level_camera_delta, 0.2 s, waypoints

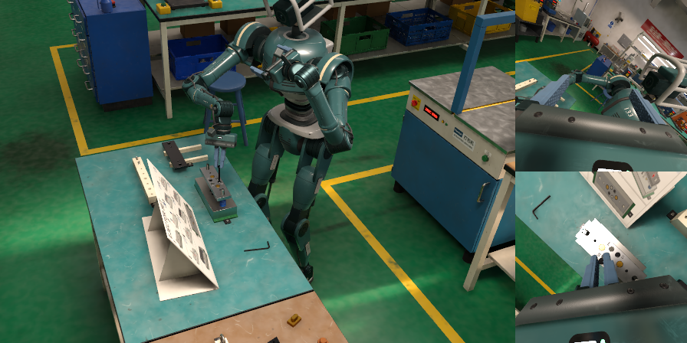R -102 1185 1674, -6 93 -37, -98 1 20, 10. L 59 759 1685, -56 11 82, 72 -41 55, 110. Base. Camera 1367, 2 59 81, 100 -4 0

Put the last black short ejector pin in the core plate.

R501521500500500500490 L500500500 B500500500
